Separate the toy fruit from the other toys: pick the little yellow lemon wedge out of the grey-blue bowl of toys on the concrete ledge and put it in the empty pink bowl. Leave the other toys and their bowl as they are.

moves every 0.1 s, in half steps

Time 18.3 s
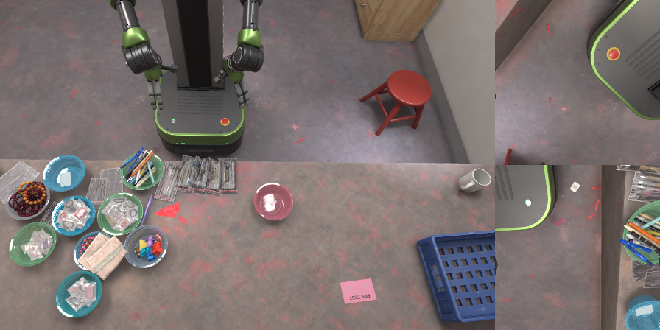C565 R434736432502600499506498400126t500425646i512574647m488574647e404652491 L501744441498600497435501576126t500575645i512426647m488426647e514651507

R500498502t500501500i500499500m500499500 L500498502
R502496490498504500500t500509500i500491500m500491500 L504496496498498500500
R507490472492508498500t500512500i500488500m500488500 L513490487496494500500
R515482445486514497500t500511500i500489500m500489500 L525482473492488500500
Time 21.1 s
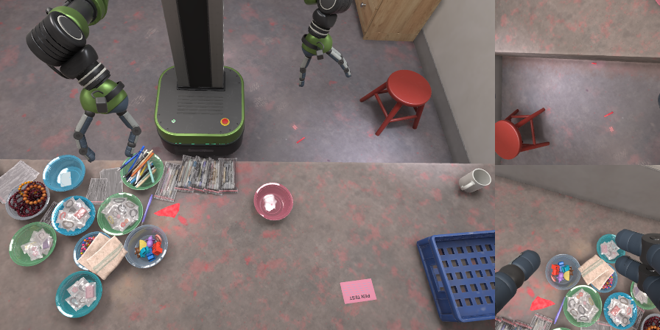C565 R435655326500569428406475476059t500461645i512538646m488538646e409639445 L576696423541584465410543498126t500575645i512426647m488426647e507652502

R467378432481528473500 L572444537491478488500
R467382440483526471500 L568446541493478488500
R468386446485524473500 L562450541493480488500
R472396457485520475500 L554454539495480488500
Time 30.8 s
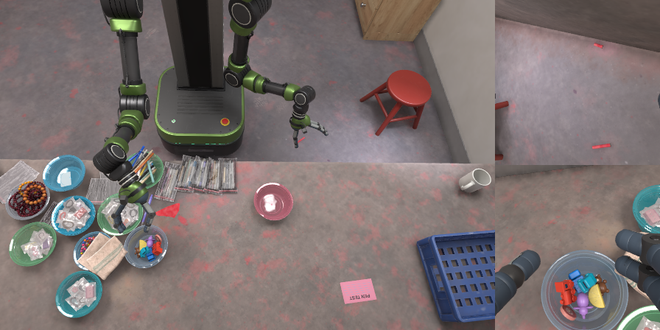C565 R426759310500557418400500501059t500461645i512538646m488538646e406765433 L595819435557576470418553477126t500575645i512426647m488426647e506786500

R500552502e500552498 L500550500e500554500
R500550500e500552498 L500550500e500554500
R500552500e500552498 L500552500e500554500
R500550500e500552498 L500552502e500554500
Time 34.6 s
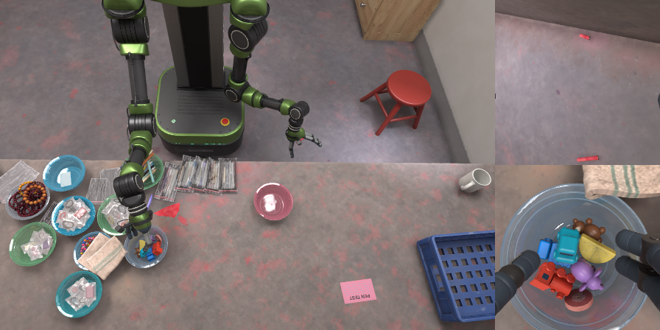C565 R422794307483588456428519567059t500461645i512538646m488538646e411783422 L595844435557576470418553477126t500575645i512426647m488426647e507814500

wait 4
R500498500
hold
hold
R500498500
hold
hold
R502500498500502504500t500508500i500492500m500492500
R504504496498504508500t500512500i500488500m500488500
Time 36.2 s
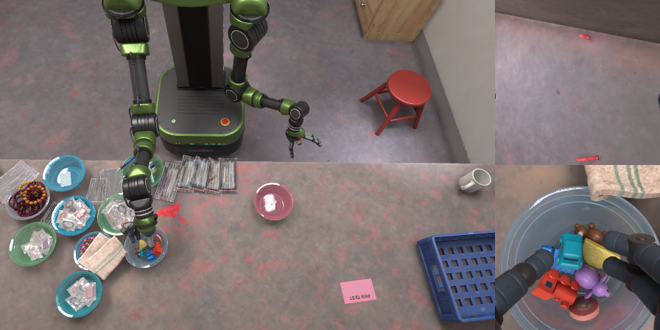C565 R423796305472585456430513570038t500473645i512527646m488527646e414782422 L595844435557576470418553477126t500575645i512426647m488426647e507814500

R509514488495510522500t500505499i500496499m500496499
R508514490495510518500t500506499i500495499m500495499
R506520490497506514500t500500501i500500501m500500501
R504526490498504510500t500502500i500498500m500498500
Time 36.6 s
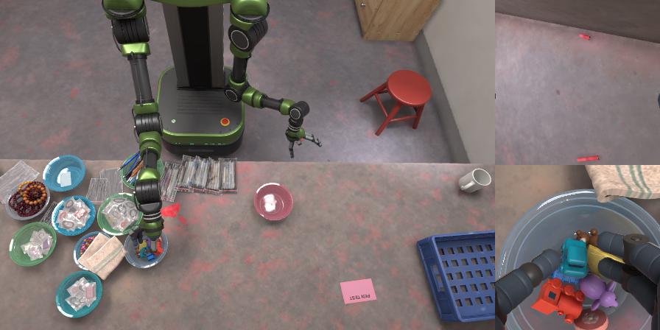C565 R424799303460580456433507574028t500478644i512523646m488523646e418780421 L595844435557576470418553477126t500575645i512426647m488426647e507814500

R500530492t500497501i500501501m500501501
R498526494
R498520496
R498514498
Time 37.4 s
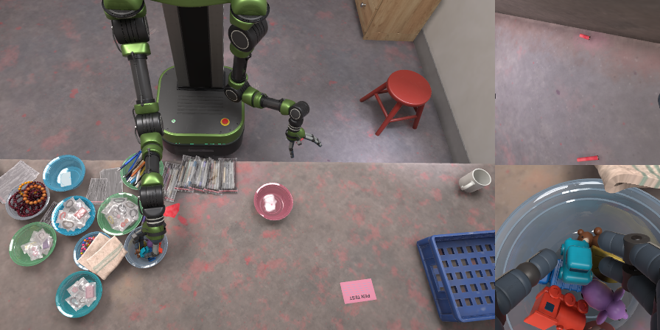C565 R424805301458579456433506574032t500475645i512524647m488524647e419780421 L595844435557576470418553477126t500575645i512426647m488426647e507814500

R500498500t500512500i500488500m500488500
Ri500488500m500488500
Rt500503499i500497499m500497499
Rt500504498i500498499m500496498
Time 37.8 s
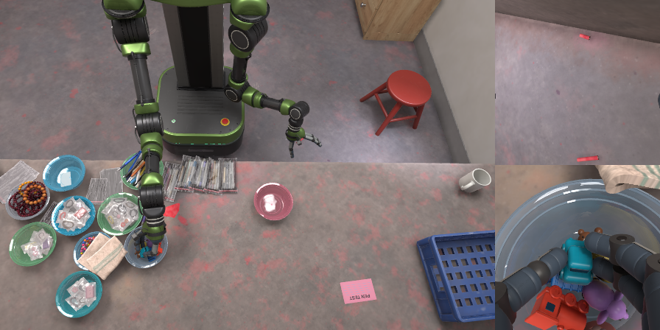C565 R424805301458579456433506574016t500483646i512515646m488518647e419780421 L595844435557576470418553477126t500575645i512426647m488426647e507814500

Rt500507497i500497498m500493497
Rt500507497
Rt500507498i500496499m500492498
Ri500497499
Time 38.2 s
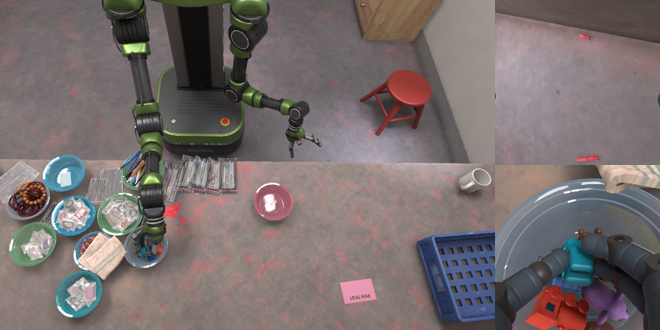C565 R424805301458579456433506574012t500486644i512511645m488518647e419780421 L595844435557576470418553477126t500575645i512426647m488426647e507814500

Rm500491497
Rm500490497
Ri500499500
hold
hold
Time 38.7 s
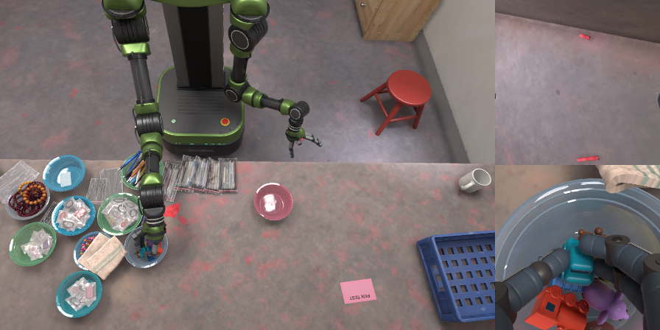C565 R424805301458579456433506574011t500486645i512510644m488518647e419780421 L595844435557576470418553477126t500575645i512426647m488426647e507814500

R500494502
R500488502
R502482504498502498500
R506480506498502494500
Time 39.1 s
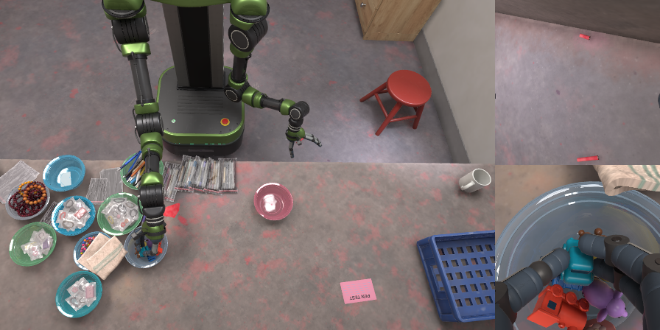C565 R424803301458579456434507574010t500486645i512509644m488518647e419780421 L595844435557576470418553477126t500575645i512426647m488426647e507814500

R510480510496504490500
R513482515495504488500
R517486515493504486500
R519490517493504484500
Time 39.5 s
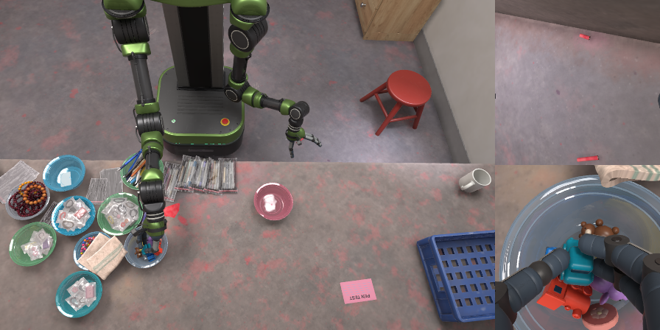C565 R427800303463581454436513576010t500486645i512509644m488518647e419782423 L595844435557576470418553477126t500575645i512426647m488426647e507814500

R519498515493504484500
R517502515495504486500
R514504511495504488500
R510506508
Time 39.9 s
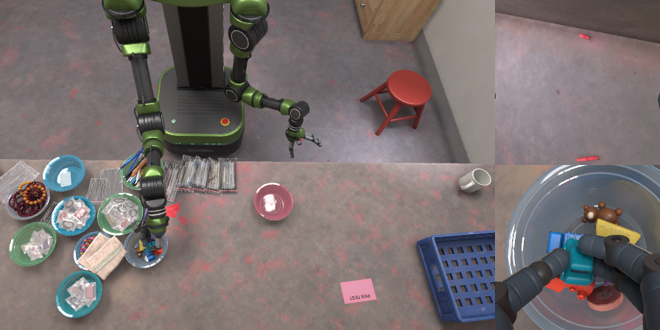C565 R430801305468582452439521576010t500486645i512509644m488518647e419785425 L595844435557576470418553477126t500575645i512426647m488426647e507814500

R504508506496502494500
R502506504
R500504502
Rt500504499m500492498
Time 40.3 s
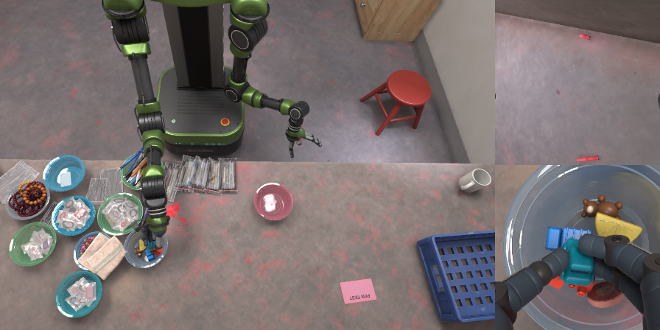C565 R430802306470582451440523577010t500486645i512509644m488518647e419786427 L595844435557576470418553477126t500575645i512426647m488426647e507814500

Rt500501499m500497499
Rt500499500i500501500m500501500
Rt500498500i500502500m500502500
Rt500497500i500504500m500503500
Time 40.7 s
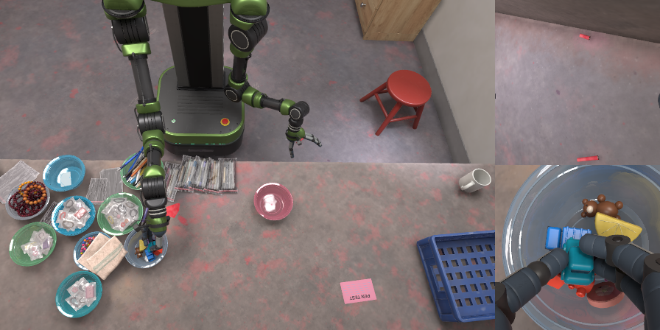C565 R430802306469582451440523577014t500484645i512510644m488519647e419786427 L595844435557576470418553477126t500575645i512426647m488426647e507814500

Rt500496500i500505500m500504500
Rt500492500i500511501m500507499
Ri500510502m500504500
Rt500495501i500509502m500502500
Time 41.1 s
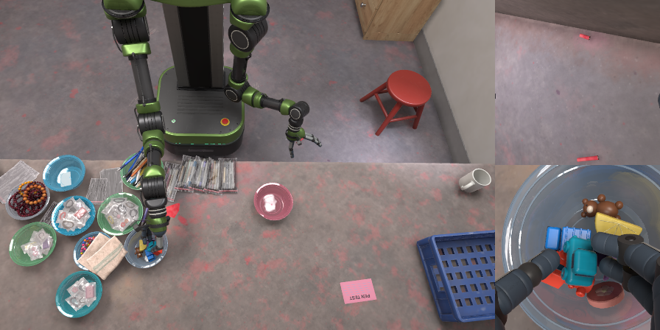C565 R430802306469582451440523577029t500476645i512520646m488525647e419786427 L595844435557576470418553477126t500575645i512426647m488426647e507814500

hold
hold
Rt500499500
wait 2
R500488504t500495500i500505500m500504500
R500478506502502498500
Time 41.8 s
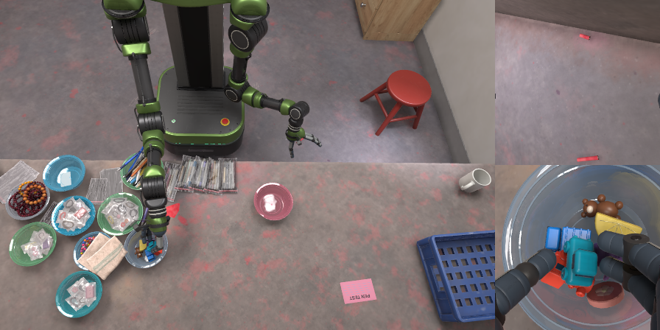C565 R430802306469582451440523577034t500473646i512525647m488525647e419786427 L595844435557576470418553477126t500575645i512426647m488426647e507814500

R498470506510504494500
R492470504516506491500
R484478497527510487500
R476490495533514486500
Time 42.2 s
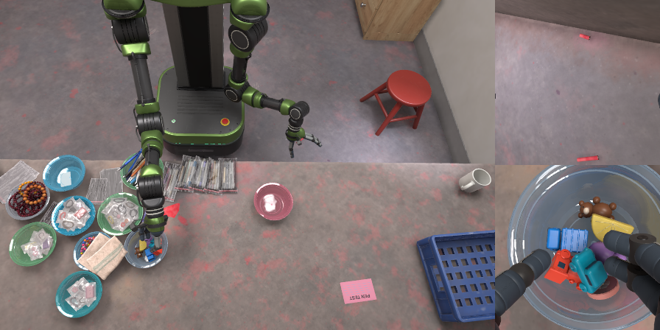C565 R429798307472587459443519580042t500470646i512529647m488529647e418782423 L595844435557576470418553477126t500575645i512426647m488426647e507814500

R472496491537516484500
R470500493539516482500
R470500493537516482500
R472500493535514482500
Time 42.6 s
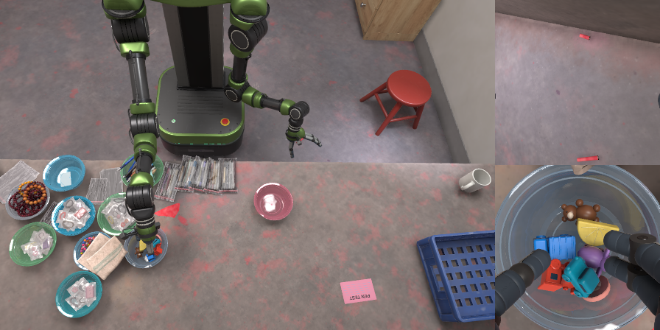C565 R425798305478596481452506587042t500470646i512529647m488529647e416770413 L595844435557576470418553477126t500575645i512426647m488426647e507814500

R474504495529512485500
R478510497525510487500
R482520499516508491500
R486524499510504494500
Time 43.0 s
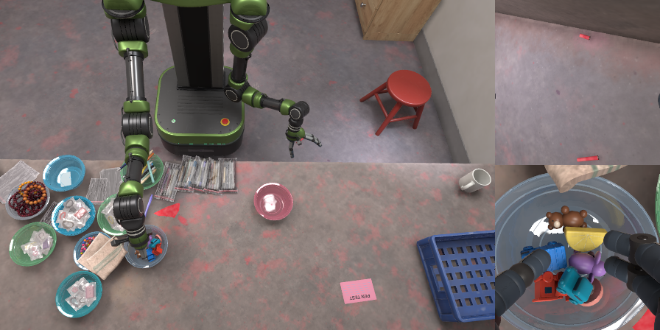C565 R421800305484599497458496591042t500470646i512529647m488529647e413759407 L595844435557576470418553477126t500575645i512426647m488426647e507814500

R492520500
hold
hold
hold
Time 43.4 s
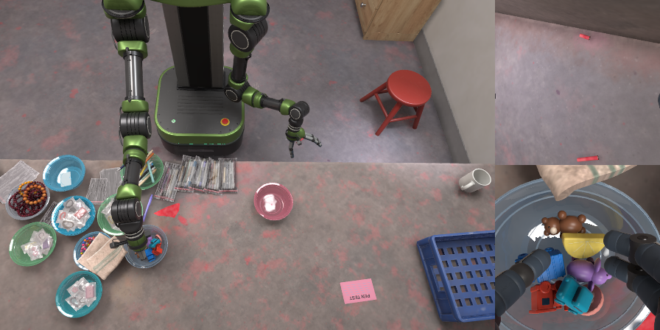C565 R421803305485599499458495591042t500470646i512529647m488529647e412758406 L595844435557576470418553477126t500575645i512426647m488426647e507814500

R500506498496500510500
R502514494491500520500
R504520490489498528500
R504522490487498529500
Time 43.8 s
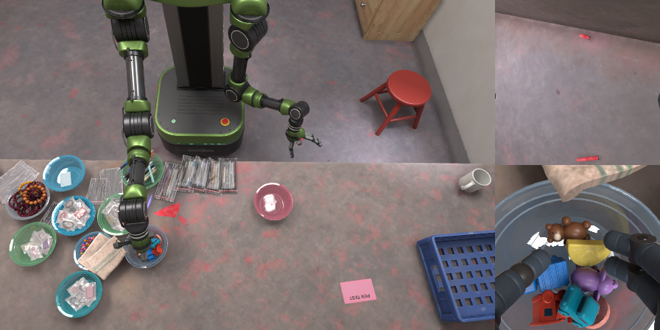C565 R421805303475597495458494591042t500470646i512529647m488529647e415759407 L595844435557576470418553477126t500575645i512426647m488426647e507814500

R502522492489496526500
R500524498491498518500
R500522502
R500518504498500506500t500501500m500499500
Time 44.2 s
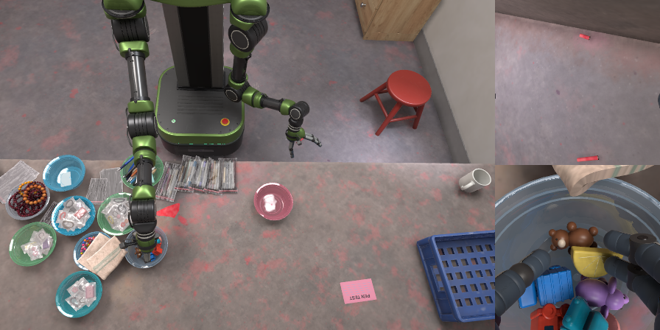C565 R421809303466594490458494591042t500470646i512529647m488529647e418762409 L595844435557576470418553477126t500575645i512426647m488426647e507814500

R500510506500502506500t500505499i500497499m500496499
R498508508502502508500t500507498i500495499m500494499
R496508510504504510500t500508498i500493499m500493499
R495508512505504512500t500504499i500496499
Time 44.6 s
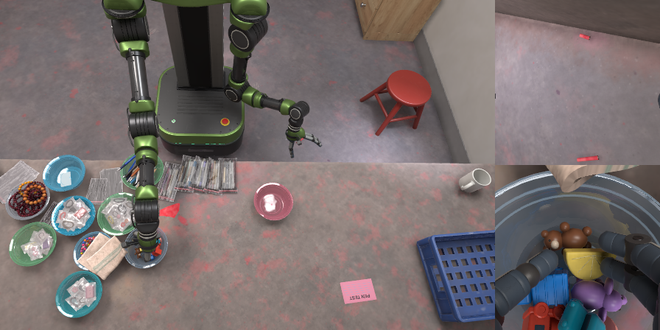C565 R420810304461592492460491591030t500477644i512524646m488524646e419762409 L595844435557576470418553477126t500575645i512426647m488426647e507814500

R495508512505504514500t500505499i500495499m500494499
R495506512505504514500t500505499i500496499m500494499
R496506510i500497500
Rt500502500i500499500m500498500
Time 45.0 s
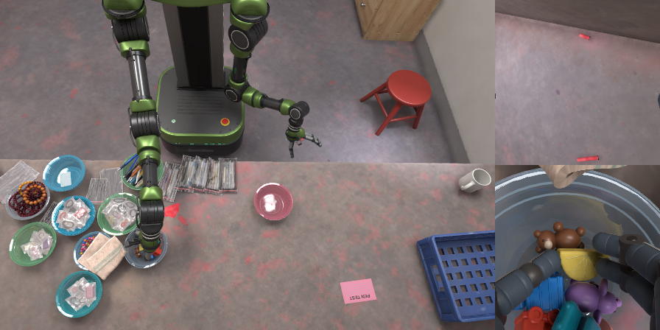C565 R420810305455589495462486592024t500479644i512520645m488521645e421760408 L595844435557576470418552477126t500575645i512426647m488426647e507814500

Ri500500501m500498501
hold
hold
R498504502502502498500
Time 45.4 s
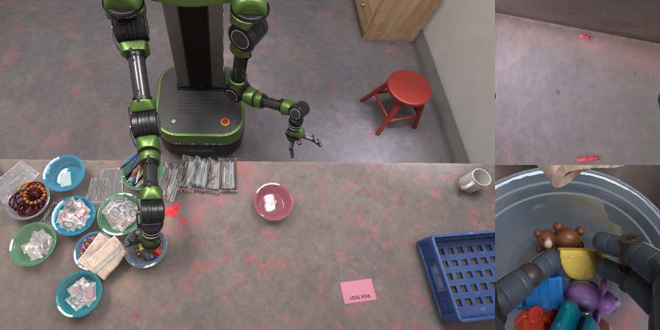C565 R420810305455589495462486592025t500478644i512520646m488521646e421760409 L595844435557576470418552477126t500575645i512426647m488426647e507814500

R500504500504504496500t500499501i500502501m500501501
R498506498504506494500t500496501i500505501m500504501
R498506498504504492500t500495502i500505501m500505501
R496506498t500495501i500504500
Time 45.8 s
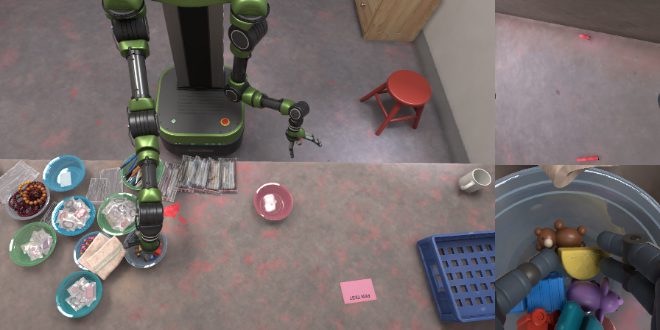C565 R420811305457590499464484592032t500475645i512524647m488525647e421755407 L595844435557576470418553477126t500575645i512426647m488426647e507814500

R496504498502500494500t500496501m500503501
R496502502502502496500t500497500m500501500
Rt500501500i500499500m500499500
R496500506502502498500t500505499i500496500m500496499
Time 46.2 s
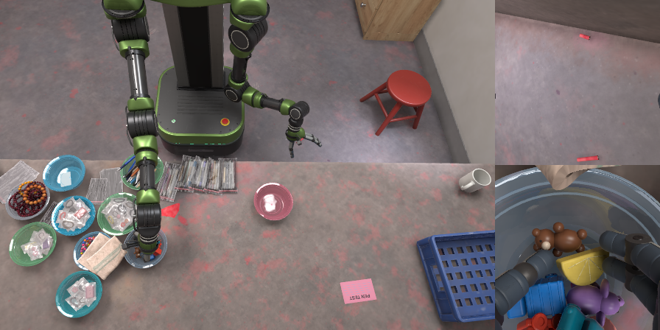C565 R420811305459591500465484592035t500473646i512525646m488527647e420753406 L595844435557576470418553477126t500575645i512426647m488426647e507814500

R498500506502502500500t500507498i500495499m500495499
R498500506m500495499
Rt500504499i500497499m500495499
Ri500499500m500497500
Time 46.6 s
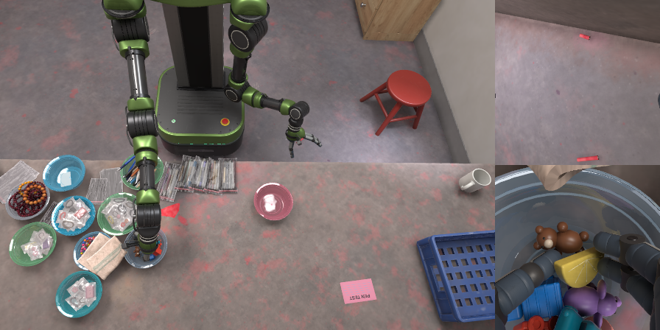C565 R419812305459591501465483592024t500480644i512520646m488522646e420753406 L595844435557576470418553477126t500575645i512426647m488426647e507814500

Rt500500501m500499500
hold
hold
R500496502498498498500t500502500i500498500m500498500
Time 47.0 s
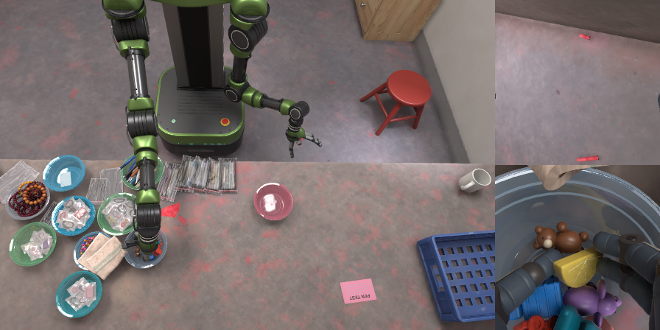C565 R419811305459591501465483592024t500479645i512520646m488522646e420753406 L595844435557576470418553477126t500575645i512426647m488426647e507814500

R500494504498496496500
R500490504496494496500
R500490506496494496500t500502500i500498500m500497500
R502490504496494498500
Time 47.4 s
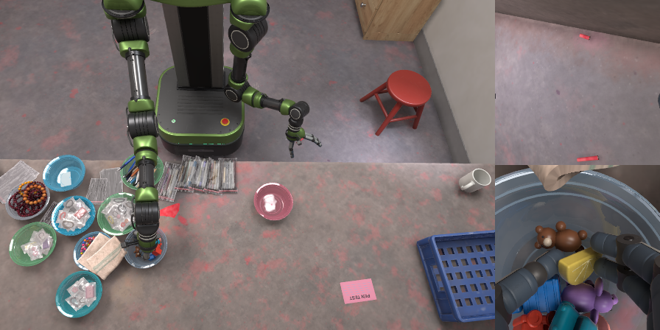C565 R419810306461592498462486591019t500482645i512518646m488519646e419758407 L595844435557576470418553477126t500575645i512426647m488426647e507814500

R502492506496494498500t500503501i500497501m500496501
R502492504496494500500t500503501i500497501m500496501
Rt500503500i500497500m500495500
Rt500505500i500495500m500494500
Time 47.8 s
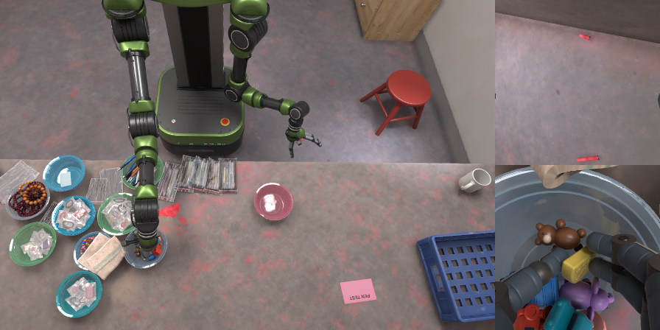C565 R420809306461592495459488591013t500485645i512515646m488515647e419762409 L595844435557576470418553477126t500575645i512426647m488426647e507814500

Rt500505500i500495500m500494499
Rm500494499
Rt500505500i500495500m500494500
Rt500499500i500495500m500499500
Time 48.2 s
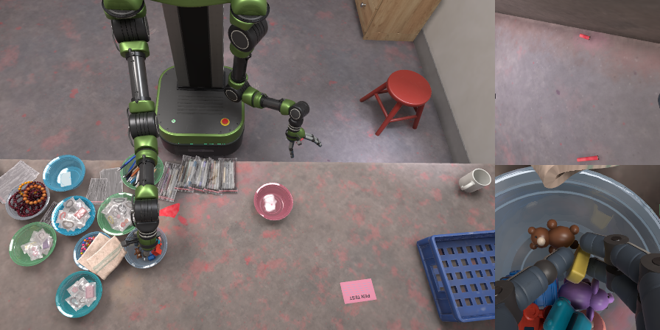C565 R420809306461592495459488591004t500489646i512510647m488512648e419762409 L595844435557576470418553477126t500575645i512426647m488426647e507814500

Rt500499500i500495500
Rt500502500i500498500m500497499
Rt500506498i500499499m500494498
R500496502t500508497i500498498m500493498
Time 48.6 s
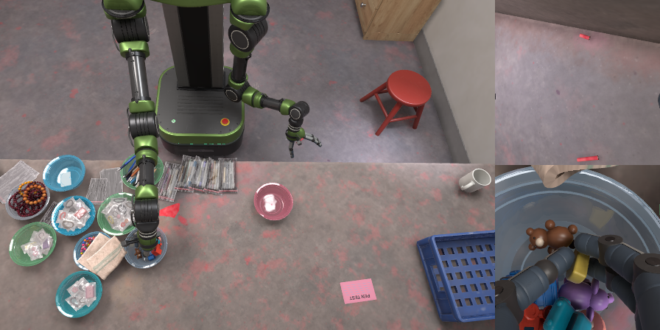C565 R420809306461592495459487591002t500490646i512506646m488512648e419762409 L595844435557576470418553477126t500575645i512426647m488426647e507814500

R500490502t500505498i500499499m500494498
R500482502
R498470504m500492497
R500458506500498500500t500504498
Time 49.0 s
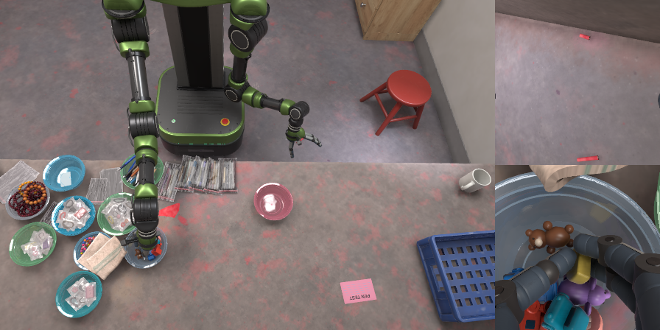C565 R420806306461592495459488591001t500491645i512506645m488512648e419762409 L595844435557576470418553477126t500575645i512426647m488426647e507814500

R502446508498494500500
R503440512496488500500
R507442514494482500500t500505499i500499500
R507448516492480500500t500505498i500498499m500491496
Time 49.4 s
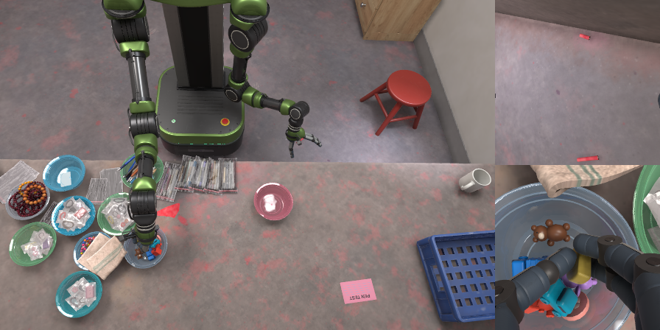C565 R421797308462592490453490588001t500491645i512505645m488512648e419765411 L595844435557576470418553477126t500575645i512426647m488426647e507814500

R507456512494480500500m500491497
R506468510496484500500
R502480506
Rt500505498
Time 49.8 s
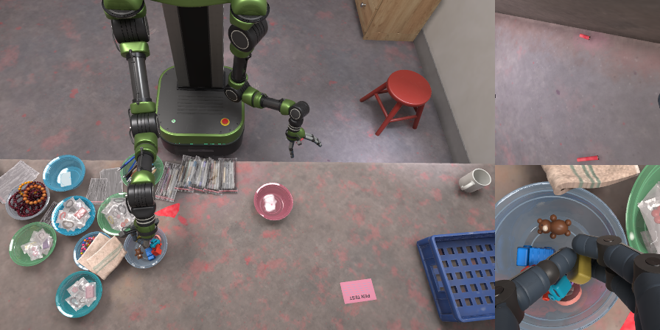C565 R422793309463592485446492584000t500491645i512505645m488512648e418768413 L595844435557576470418553477126t500575645i512426647m488426647e507814500

Rm500490496
R500498502t500506498
hold
hold
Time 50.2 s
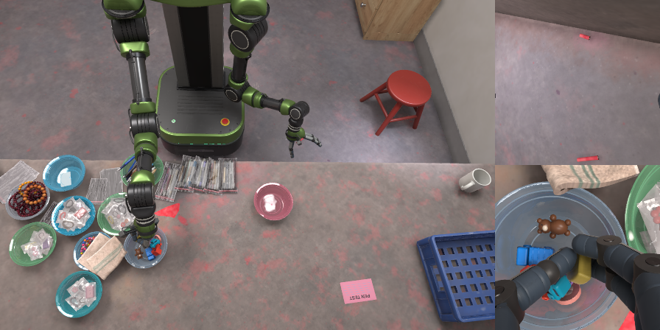C565 R422792309463592485446492584000t500491645i512505645m488512648e418768413 L595844435557576470418553477126t500575645i512426647m488426647e507814500

R512488507498496498500
R527474513496488498500i500498499
R551458524492478500500
R571446533490470500500t500507497m500489495
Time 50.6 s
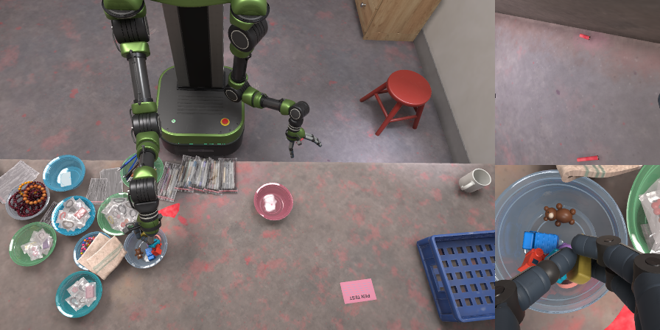C565 R427788311465591480439494579000t500491645i512504645m488512648e419770414 L595844435557576470418553477126t500575645i512426647m488426647e507814500

R590444544488464499500
R604446553486458499500
R615454557484456499500
R621464560484454497500
